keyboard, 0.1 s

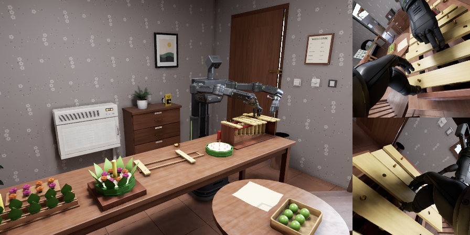R 717 510 1966, 1 100 -2, 82 1 57, 35, tips 13 15 104, 20 63 105, 5 63 105, -8 36 47, -18 35 42. L 855 483 1962, 0 100 0, 54 0 84, 41, tips 13 -13 105, 20 -66 105, 5 -66 105, -8 -34 55, -18 -33 50. Base. Camera 1488, 0 25 97, 100 1 0

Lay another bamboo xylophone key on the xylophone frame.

R> f4 x15
